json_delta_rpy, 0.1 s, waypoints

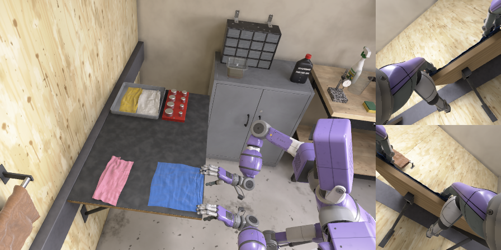R 574 -180 862, 91 1 -41, 41 -1 91, 90, tips 15 -5 124, 21 99 125, 4 100 125, -13 100 122. L 575 15 862, 91 0 -42, -42 1 -91, 90, tips 15 5 124, 21 -99 125, 4 -100 125, -12 -100 122. Base. Camera 683 625 1980, 1 -73 -69, -99 -10 9

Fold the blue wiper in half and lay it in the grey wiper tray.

{"right": {"position": {"x": -6.0, "y": 0.0, "z": -3.9}, "rotation": {"roll": 0.0, "pitch": -0.1, "yaw": 0.0}, "grip": 0.78, "thumb": {"thumb_x": 0.1, "thumb_y": 0.0, "thumb_z": 0.0}, "index": {"index_x": 0.5, "index_y": -4.1, "index_z": 0.9}, "middle": {"middle_x": -0.2, "middle_y": -6.2, "middle_z": 0.1}, "ring": {"ring_x": -0.1, "ring_y": -0.1, "ring_z": 0.1}}, "left": {"position": {"x": -5.9, "y": -0.9, "z": -3.9}, "rotation": {"roll": 0.1, "pitch": -0.5, "yaw": 0.0}, "grip": 0.79, "thumb": {"thumb_x": 0.4, "thumb_y": -0.2, "thumb_z": 0.0}, "index": {"index_x": -0.7, "index_y": 4.3, "index_z": 1.0}, "middle": {"middle_x": 0.1, "middle_y": 7.9, "middle_z": 0.2}, "ring": {"ring_x": 0.1, "ring_y": -0.3, "ring_z": -0.2}}, "base": {"forward": 0.6, "left": 0.0, "turn_left": 0.0}}
